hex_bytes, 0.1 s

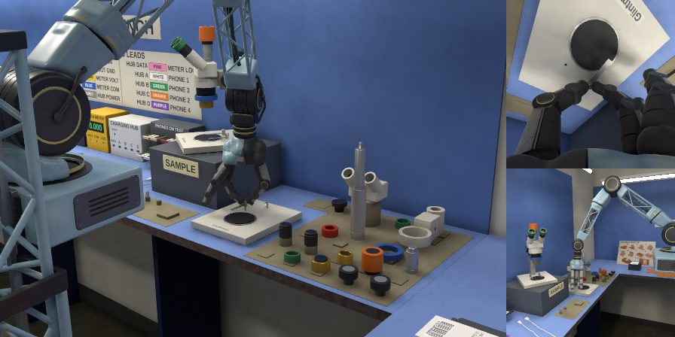R -31 538 1527, -2 99 11, -99 -3 14, 4, tips 0 -15 175, 30 99 175, 0 12 177, -30 98 175. Base. Camera 599, 0 29 96, 100 2 0

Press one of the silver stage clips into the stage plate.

800800800800800800FFF800800800800800800800800800800800800800800800
